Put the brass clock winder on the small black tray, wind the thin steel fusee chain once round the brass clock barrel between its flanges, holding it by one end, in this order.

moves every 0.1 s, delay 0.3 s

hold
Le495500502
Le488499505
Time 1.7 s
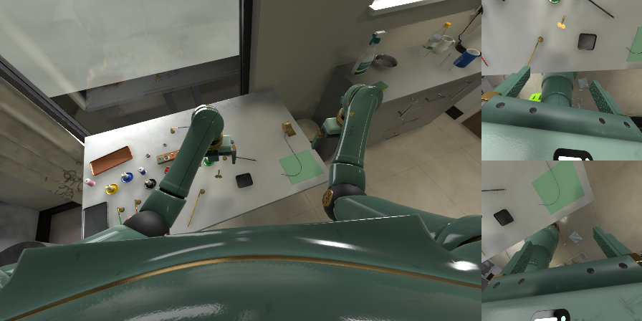C561 R582646347501600500600499508110e557603280 L477648332501600500600499508110e449605265

Le485498507
R500499499
hold
L500499499
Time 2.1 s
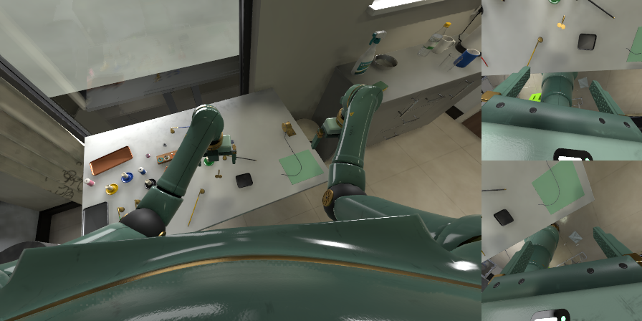C561 R582646347501600500600499508110e557603280 L477648332500600500600500508110e447605267

hold
hold
hold
B502497495
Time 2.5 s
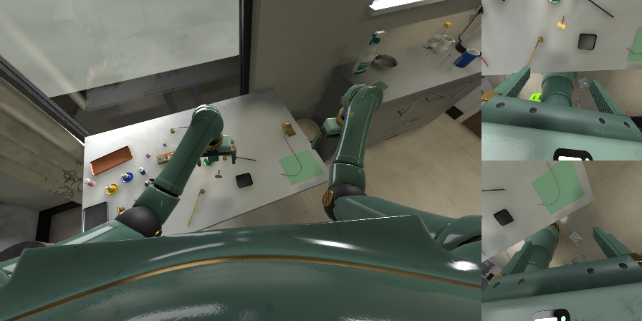C561 R582646347501600500600499508110e557603280 L477648332500600500600499508110e445604268

B508490485
B514482472
B518475462
B521471456
B522470455
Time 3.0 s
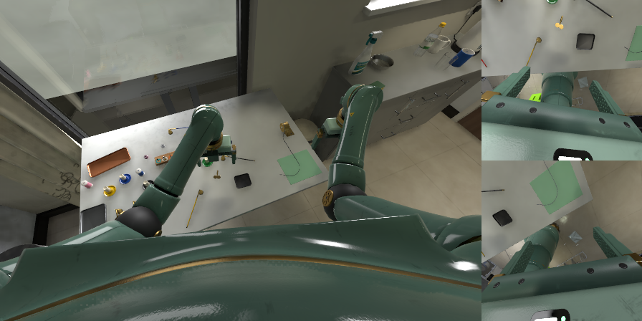C561 R582645347501600500600499508110e558603281 L478648332501600501600499508110e446604269

B519473460
B515478468
B510487480
hold
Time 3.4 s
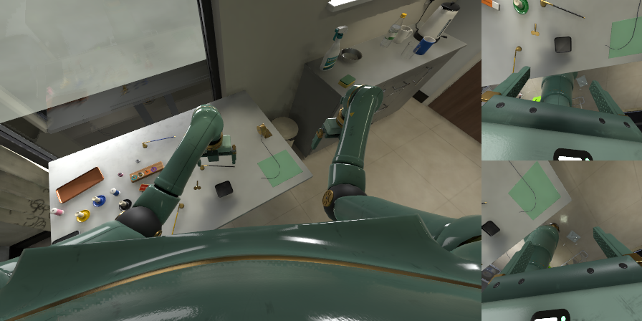C561 R582646347501600500600499508110e557603279 L477648331500600500600500508110e444604267

hold
hold
hold
hold
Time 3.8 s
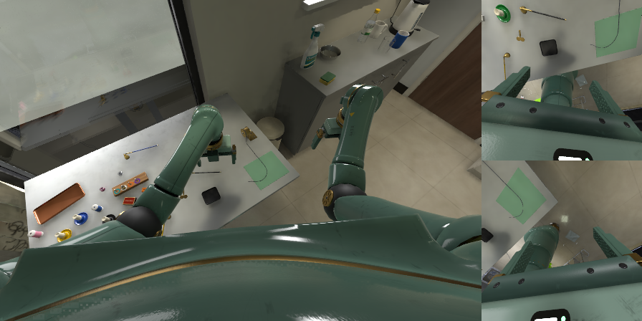C561 R581646347500600500600500508110e556603279 L477648331500600500600500508110e444604267

hold
hold
hold
L491502500500499500489
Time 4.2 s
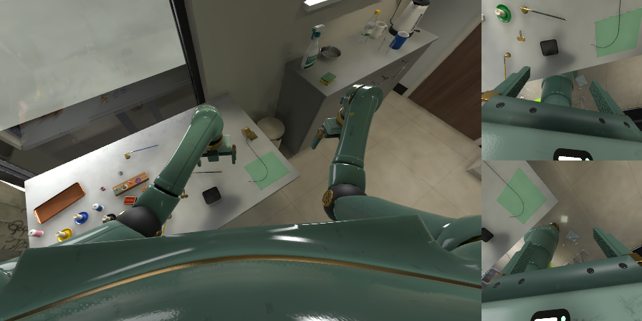C561 R582646347501600500600499508110e557603280 L477648332500600500600499508110e444604267

L482505500500498500467
L472509500500497500500
L464511501500497500480
L462511500500497500500
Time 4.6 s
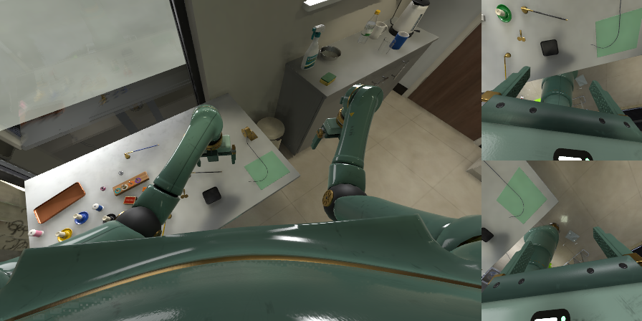C561 R582646347501600500600499508110e557603280 L476648332500600500600500509105e444605267

L464510500500496500491
L472508501
L481506500500498500500
L490503500
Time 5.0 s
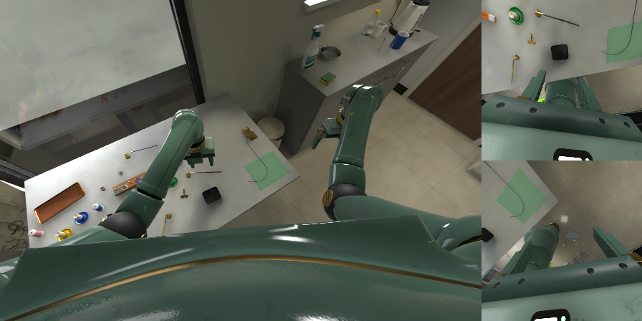C561 R582646347501600500600499508110e557603280 L462653332500600500599500513057e435606265

hold
hold
hold
hold
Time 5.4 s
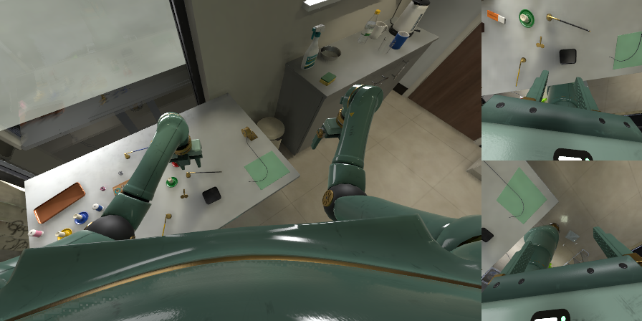C561 R582646347501600500600499508110e557603280 L453655332501600500599499517048e430606263

hold
L501499499
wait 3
R500501500 L500501500
R500505500e487503504 L500505500e502506500
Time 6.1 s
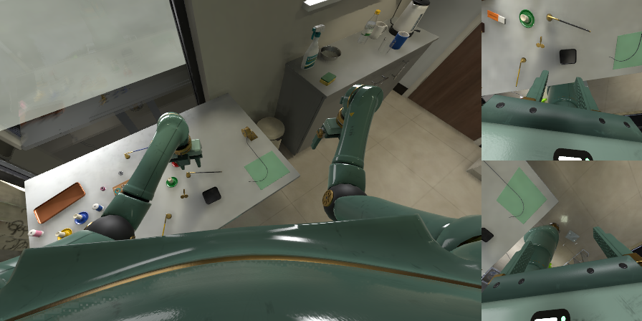C561 R582646347501600500600499508110e557603280 L453655332501600500599499517048e430606263

R500511500e479507507 L500511500e504513500
R499517500e479512508 L500518499e506520499
R500521500e482514507 L500522500e507522498
R500526500e484515506 L500526500e506523499
R500524500e488516505 L500524500e505522499
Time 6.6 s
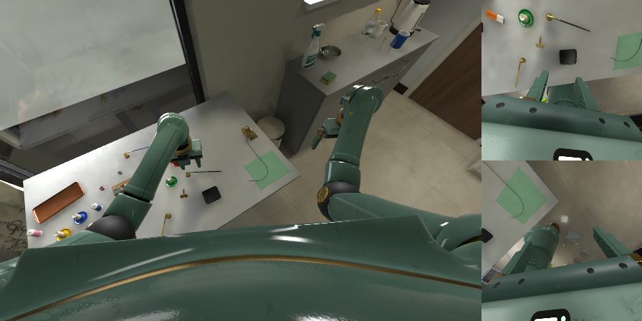C561 R582646347500600500600500508110e552602281 L453655332501600500599499517048e431606263

R500520500e491517504 L500520499e505522499
R500519500e492517503 L500519499e505521499
R500520499e493517503 L500520500e504521500
R500520500e493518503 L500521500e504521500
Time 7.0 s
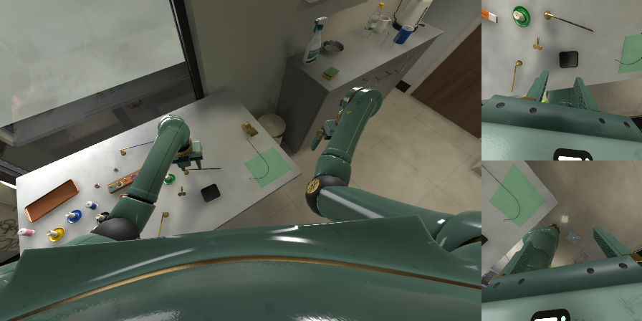C561 R582648346500600500600500508110e546600284 L453657332501600500599499517048e433607262

R500520500e494518503 L500521499e505522500
R500519500e494518503 L500519499e506522499
R500519499e494518503 L500518500e506521500
R500519500e494518503 L500518500e506521500
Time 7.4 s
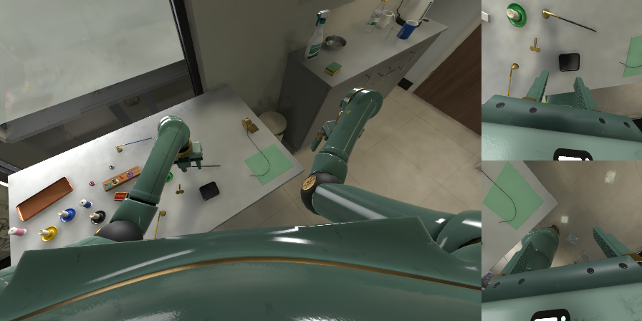C561 R582648345500600500600500508110e543598284 L453657331501600500599499517048e435608261

R500520500e494518504 L500520499e506522500
R500520500e494518504 L500521499e507522499
R500520499e494518504 L500520500e509521500
R500519500e493517504 L500518500e511521500
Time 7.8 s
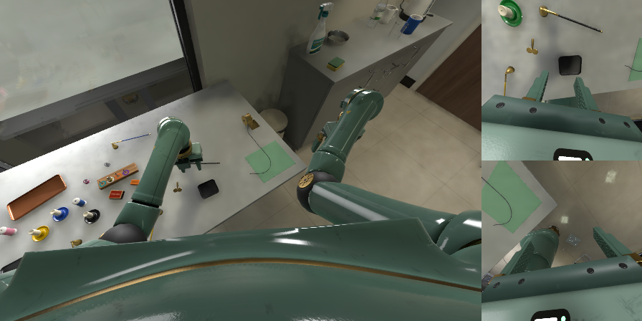C561 R582648344500600500600500508110e541597285 L453657330501600500599499517048e437608259

R500516500e493516505 L500516500e513521499
R500510500e492514506 L500511500e515519499
R500504500e493506505 Le514510500
Re497499502
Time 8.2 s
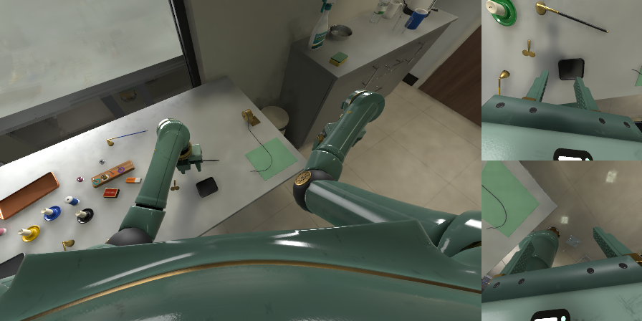C561 R582648343500600500600500508110e538596285 L453657329501600500599499517048e441609257

hold
L500501499
hold
hold
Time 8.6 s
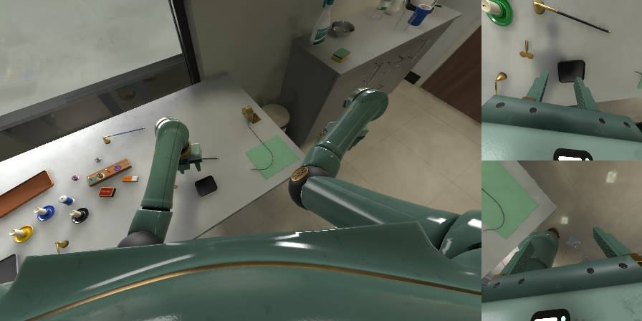C561 R582645342500600500600500508110e536594286 L453655328501600500599499517048e446609255

L493503499
L483506499
L472510500499500500500
L464513500499500500497
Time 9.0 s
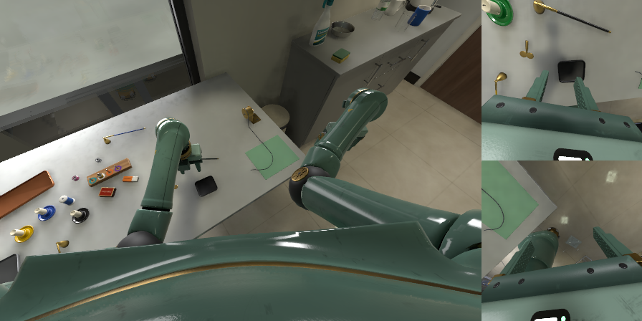C561 R582646342501600500600500508110e536594286 L453655328500600500599500517048e446609256

L461516499
L462521499
L469526499
L478528499500500501497
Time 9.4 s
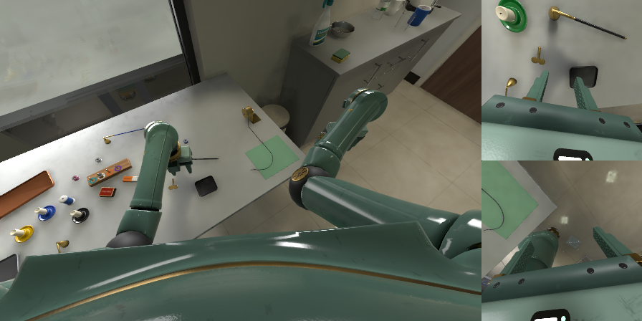C561 R582646342501600500600500508110e536594286 L442659328500600499599500517045e439609256

L487526499
L494521500501500500500
L498512500
L500504499
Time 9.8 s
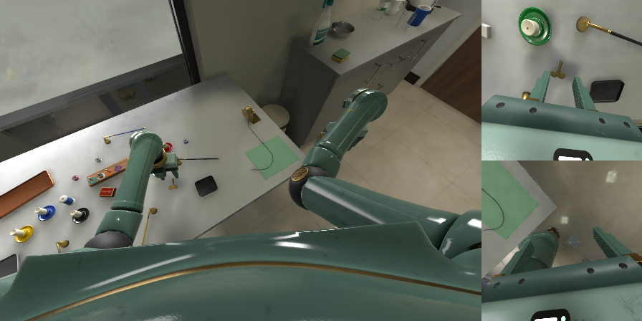C561 R582646342501600500600499508110e536594286 L429670327500600499599500517042e429609256

hold
hold
L503505499500500500481
L505511499500500500478
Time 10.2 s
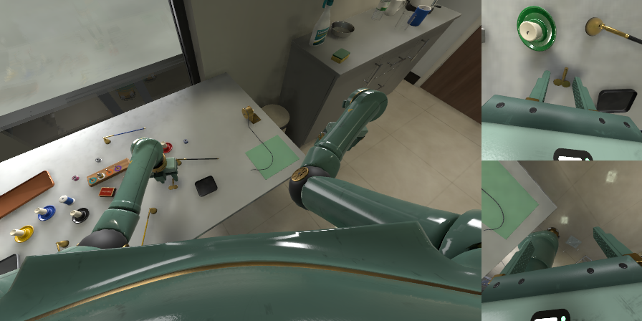C561 R582646342501600500600499508110e536594286 L427676327500600499599500517042e427608256

L504512499
L501510499
L500506499
hold
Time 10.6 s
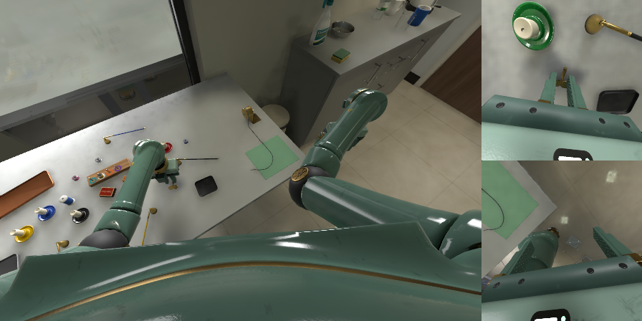C561 R582646342501600500600499508110e536594286 L428679327500600499599500517020e428608257

hold
L500499500500500500480
hold
hold
